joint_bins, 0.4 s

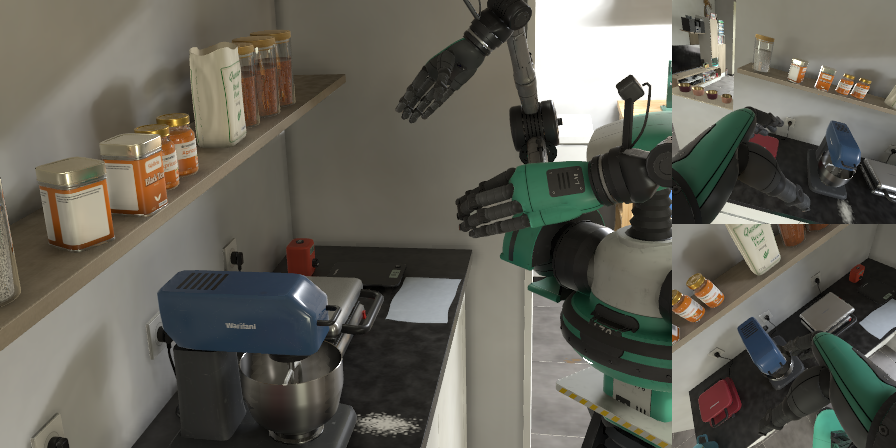R joints 50 137 19 105 122 -110 126, 187 -356 677, 74 22 -63, -2 -94 -34, 96, tips 15 -12 123, 21 106 124, 4 106 125, -13 107 122, -28 104 102. L joints 89 46 -29 103 103 -80 62, 381 83 627, -13 -79 -59, -94 29 -18, 96, tips 15 12 123, 21 -106 124, 4 -106 125, -13 -107 122, -28 -104 102. Torso joints 442. Camera 1106 887 972, -48 -82 -32, -85 52 -6

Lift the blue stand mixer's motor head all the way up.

126 127 127 134 125 129 125 255 128 134 130 128 125 129 128 126 128 128 123 128 128 125 130 128 128 128 128 128 128 128 255 128 128 128 128 128 128 128 128 128 128 128 128 128 128 128 128
